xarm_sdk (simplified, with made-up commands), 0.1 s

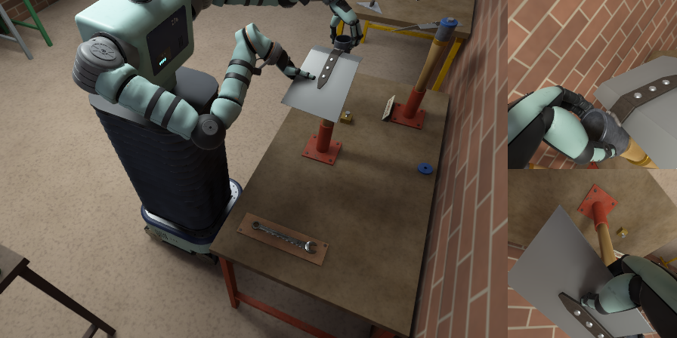R 511 91 1063, 100 -8 -1, 4 55 -83, 0, tips 13 37 104, 18 45 105, 3 46 105. L 559 204 1120, 7 -3 -100, -96 25 -7, 41, tips 14 -11 105, 18 -65 105, 4 -65 105. Base. Camera 720 -701 1657, -29 55 -78, 90 43 -3
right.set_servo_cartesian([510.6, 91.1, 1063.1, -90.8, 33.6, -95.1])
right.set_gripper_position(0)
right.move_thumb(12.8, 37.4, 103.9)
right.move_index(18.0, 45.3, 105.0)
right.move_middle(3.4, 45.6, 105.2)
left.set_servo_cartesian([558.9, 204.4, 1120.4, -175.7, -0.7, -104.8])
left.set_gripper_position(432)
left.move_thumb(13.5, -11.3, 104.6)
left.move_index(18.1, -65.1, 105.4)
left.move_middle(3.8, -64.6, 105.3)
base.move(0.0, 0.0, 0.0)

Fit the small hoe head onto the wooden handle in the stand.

right.set_servo_cartesian([509.5, 90.3, 1060.5, -91.7, 34.3, -95.6])
right.move_thumb(15.9, 70.6, 82.8)
right.move_index(16.1, 19.7, 89.2)
right.move_middle(4.6, 28.8, 94.7)
left.set_servo_cartesian([557.9, 202.6, 1116.8, -176.2, -0.5, -104.7])
left.set_gripper_position(276)
left.move_thumb(17.7, -53.0, 88.7)
left.move_index(16.9, -36.6, 96.3)
left.move_middle(4.4, -49.4, 100.3)
base.move(0.0, 0.1, 0.0)
